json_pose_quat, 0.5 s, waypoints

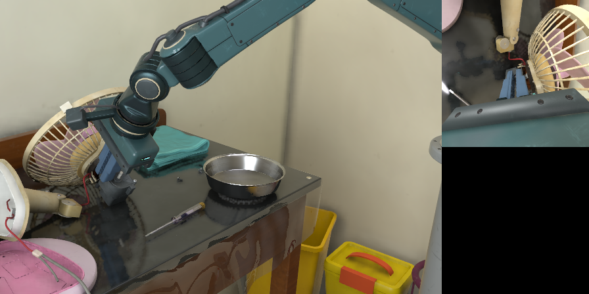R 649 35 74, 37 -44 -82, 53 -63 57, 6. Camera 537 856 426, -8 -93 -35, -100 7 4
{"arm": {"position": [0.649, 0.035, 0.074], "rotation": [0.281, 0.897, 0.326, 0.103], "gripper": 0.006}}

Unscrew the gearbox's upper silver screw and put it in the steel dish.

{"arm": {"position": [0.650, 0.033, 0.075], "rotation": [0.260, 0.939, 0.166, 0.152], "gripper": 0.000}}
